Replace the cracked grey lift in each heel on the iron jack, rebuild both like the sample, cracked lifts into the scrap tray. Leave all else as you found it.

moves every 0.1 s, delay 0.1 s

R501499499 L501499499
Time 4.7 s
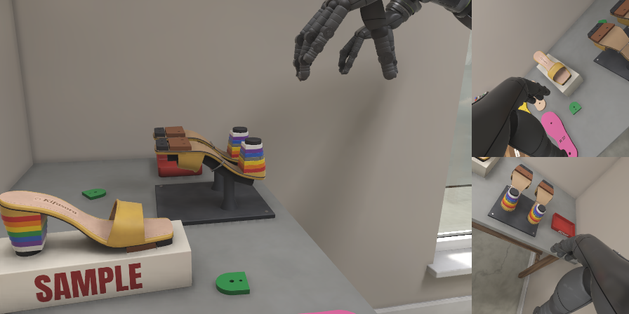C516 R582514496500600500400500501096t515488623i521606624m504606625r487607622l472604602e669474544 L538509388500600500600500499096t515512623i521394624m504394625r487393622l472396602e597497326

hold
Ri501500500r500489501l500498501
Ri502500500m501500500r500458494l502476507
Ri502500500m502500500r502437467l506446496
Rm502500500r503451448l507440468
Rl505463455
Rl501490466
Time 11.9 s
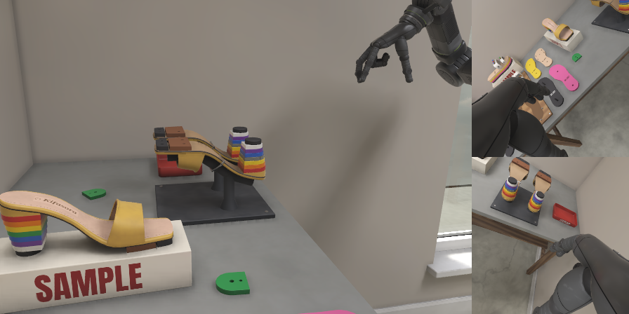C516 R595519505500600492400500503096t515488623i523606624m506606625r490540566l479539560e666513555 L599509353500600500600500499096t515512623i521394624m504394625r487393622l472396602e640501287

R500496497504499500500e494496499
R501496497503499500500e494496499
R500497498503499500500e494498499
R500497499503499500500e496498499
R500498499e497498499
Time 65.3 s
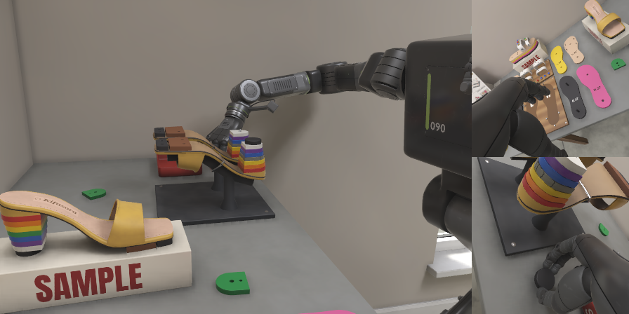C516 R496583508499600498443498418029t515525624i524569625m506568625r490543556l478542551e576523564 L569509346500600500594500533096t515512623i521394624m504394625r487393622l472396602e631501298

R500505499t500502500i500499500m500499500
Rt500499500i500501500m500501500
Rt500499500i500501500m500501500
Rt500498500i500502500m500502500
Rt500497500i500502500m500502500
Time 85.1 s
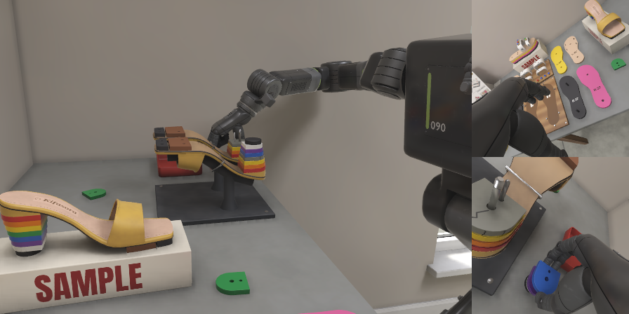C516 R495575508500600500402500478040t515519624i524574626m507574626r490543556l478542551e579523565 L569509346500600500594500533096t515512623i521394624m504394625r487393622l472396602e631501298

R500503500
R500508500
R500509500
R500507500t500510499i499495499m499495499
Rt500503500i500498500m500498500
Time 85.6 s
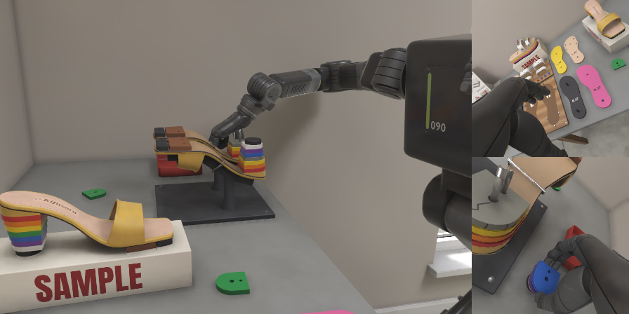C516 R496578508500600500403500478040t516518625i524574626m507574626r490543556l478542551e579523565 L569509346500600500594500533096t515512623i521394624m504394625r487393622l472396602e631501298

Rt500499500i500501500m500501500
Rt500499500i500502500m500502500
Rt500499500i500502500m500502500
Rt500498500i500502500m500502500
Rt500495500i500506500m500506500r500499501l500499501
Ri500506500m500506500r500499502l501497503
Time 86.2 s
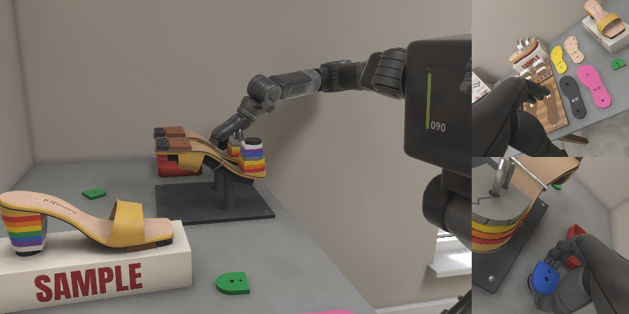C516 R495579508500600500403500478049t515515625i524578626m507578626r490543556l478542551e579523565 L569509346500600500594500533096t515512623i521394624m504394625r487393622l472396602e631501298

Rr500498506l501497504
Rr500499504l501499505
Rr500499507
Rl501499503
Rr500499503l500499502
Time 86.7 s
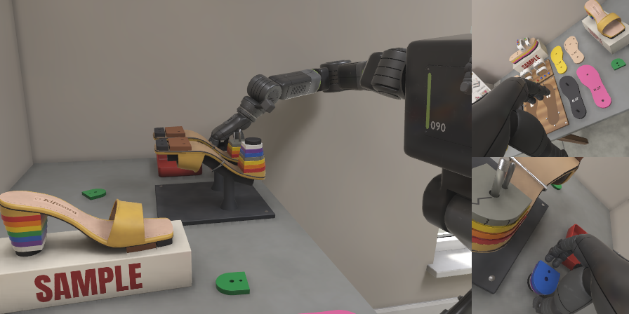C516 R495579508500600500403500478056t515512625i524582626m507582626r490541564l479539557e579523565 L569509346500600500594500533096t515512623i521394624m504394625r487393622l472396602e631501298

Rr500500501l500500502
Rr500500501
R500498499t500498500i500502500m500502500
R500488499
R500476499
R501463497
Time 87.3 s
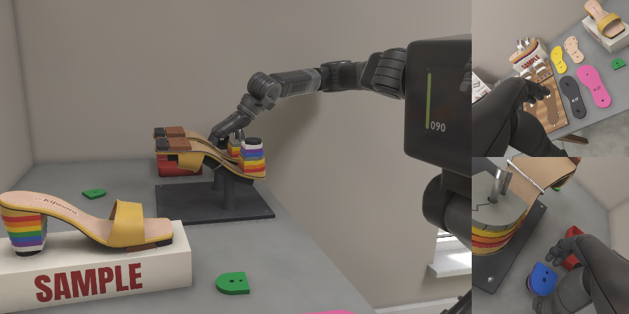C516 R495574508500600500402500478059t515510625i524584626m507584626r490540566l479539559e580523565 L569509346500600500594500533096t515512623i521394624m504394625r487393622l472396602e631501298

R502453494e495501499
R503449489e489499498
R504450483e483495497
R507452475
R510458468
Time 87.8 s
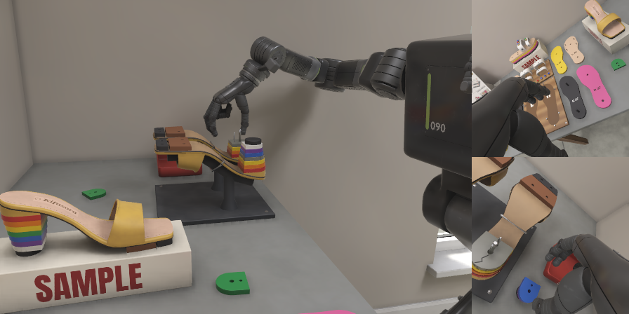C516 R498549502500600500402499478059t515510625i524584626m507584626r490540566l479539559e573521563 L569509346500600500594500533096t515512623i521394624m504394625r487393622l472396602e631501298

R512469461
R513481457
R511496462
R508509473
R504517486
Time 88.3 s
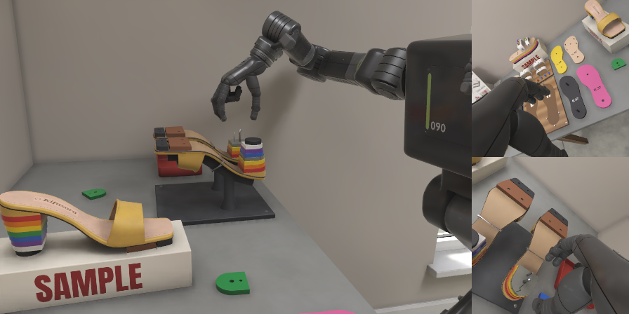C516 R503542484500600500402500478059t515510625i524584626m507584626r490540566l479539559e562513559 L569509346500600500594500533096t515512623i521394624m504394625r487393622l472396602e631501298

R502520495
R501520500
R500519500t500502500i500498500m500497500
R500518500t500504500i500496500m500494500
R500516500i500495500
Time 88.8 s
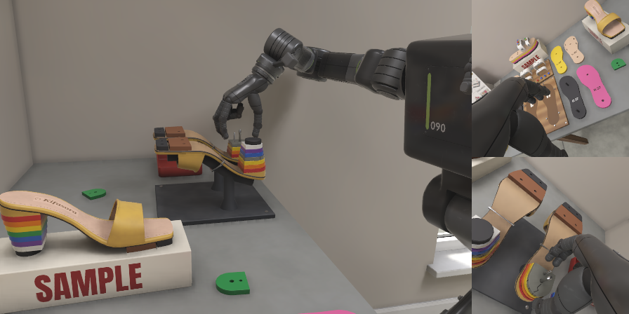C516 R504552482500600500403500478057t515511625i524583626m507582626r490540566l479539559e561514559 L569509346500600500594500533096t515512623i521394624m504394625r487393622l472396602e631501298

R500509500t500504500i500495500m500494500
Rt500504500i500494500m500494500
Rt500504500i500494500m500494500
Rt500504499i500494499m500499499
Rt500502500i499498500m500497499
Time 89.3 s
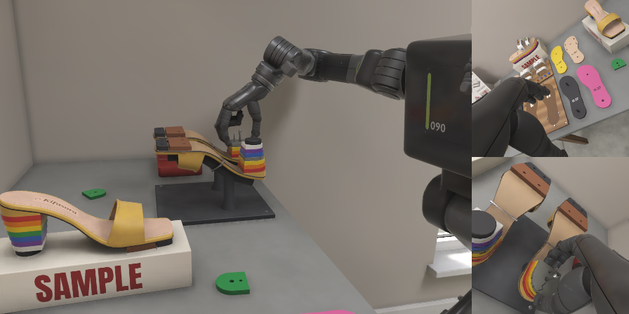C516 R504555482500600500402500478045t515516625i524575626m507575626r490540566l479539559e561515559 L569509346500600500594500533096t515512623i521394624m504394625r487393622l472396602e631501298

Rt500506499i499497499m500495498r500500499l500500499
Rt501511498i499495499m500493498r500500497l501500497
Rt501512498i499494499
R500493500r500500497l501501497
R500482500t500510499i500494499r500500497
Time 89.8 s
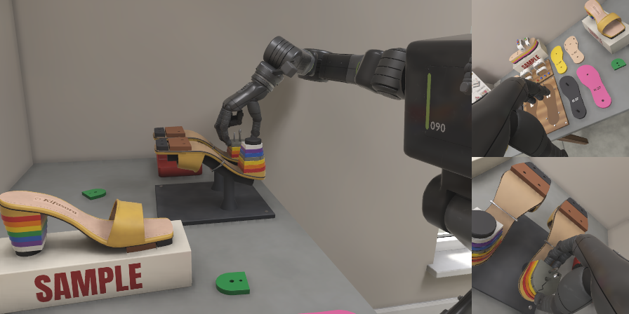C516 R504555482500600500403500478043t516517624i523575625m507574625r490540563l479539556e561515559 L569509346500600500594500533096t515512623i521394624m504394625r487393622l472396602e631501298

R500473500r500500497l500500498
R500467500r500500497l500500498
R495470505
R486477513r500501497l500501498
R474489524
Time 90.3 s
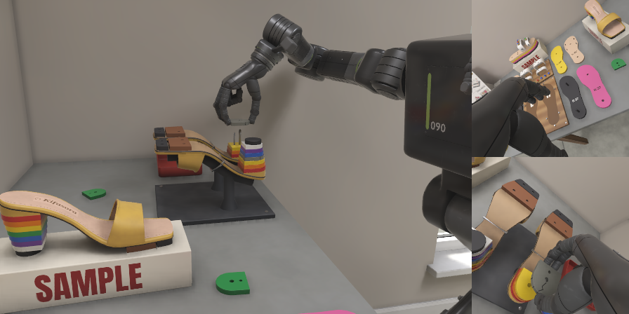C516 R503542484500600500403500478043t515516624i524575625m507574625r490540559l479540553e560513559 L569509346500600500594500533096t515512623i521394624m504394625r487393622l472396602e631501298

R465501533
R461512538r499501498l500501499
R460519539500501500500
R461522537
R462525535t501511498r500502499
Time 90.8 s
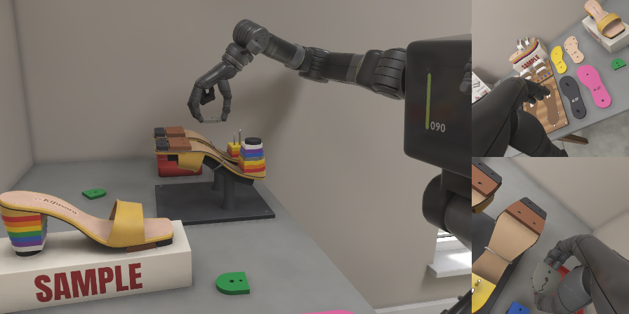C516 R482547503501600499402501478043t515516624i524574625m507574625r490542556l478542551e563515560 L569509346500600500594500533096t515512623i521394624m504394625r487393622l472396602e631501298

R462528535
R464531533
R467534531
R471538527
R479536520
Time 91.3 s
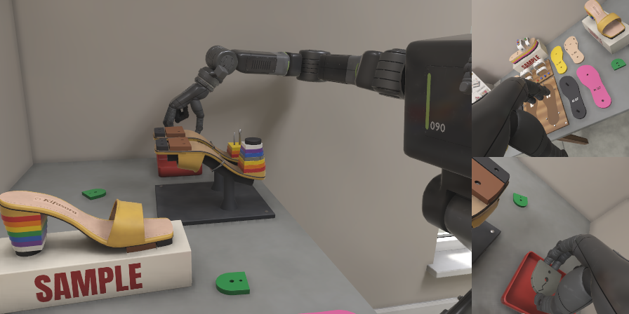C516 R466562518501600499402501478043t515516624i524575625m507574625r490543556l478542551e560515559 L569509346500600500594500533096t515512623i521394624m504394625r487393622l472396602e631501298

R488529510e493498497
R496518503
R500507500
hold
hold
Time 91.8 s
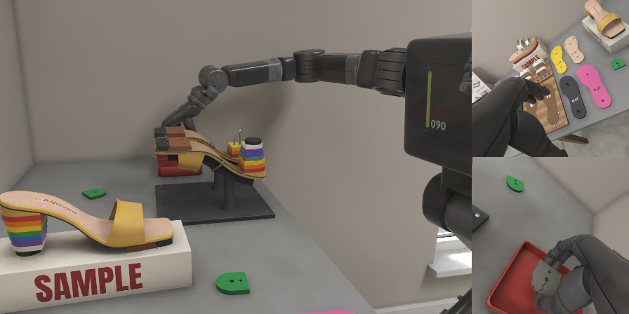C516 R461573523500600500402500479043t515516624i524575625m507574625r490543556l478542551e556515557 L569509346500600500594500533096t515512623i521394624m504394625r487393622l472396602e631500298

hold
R503507497
R506515496
R506521497
R503520499
R501517499
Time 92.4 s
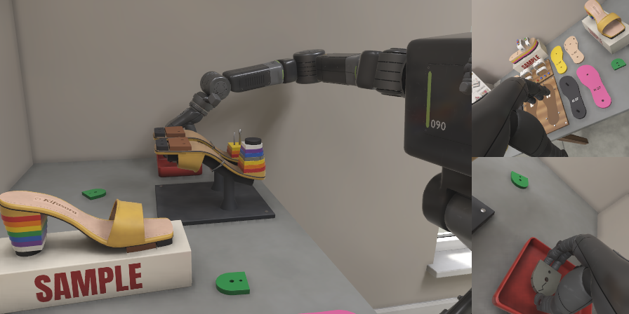C516 R463579521500600500402500479043t515516624i524575625m507574625r490543556l478542551e557516557 L569509346500600500594500533096t515512623i521394624m504394625r487393622l472396602e631500298

R500511499t501508499i499496499m499496499
Rt500503500i500499500m500498500
Rt500499500i500501500m500501500
Rt500499500i500501500
Rt500499500i500502500m500503500
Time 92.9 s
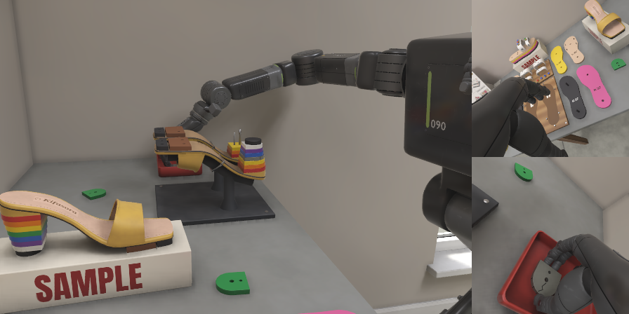C516 R463583521500600500402500479045t515515624i524576625m507574625r490543556l478542551e556516557 L569509346500600500594500533096t515512623i521394624m504394625r487393622l472396602e631500298

Rt500498500i500503500m500503500
Rt500497500i500503500m500504500
Rt500498500m500504500
hold
Rm500501500
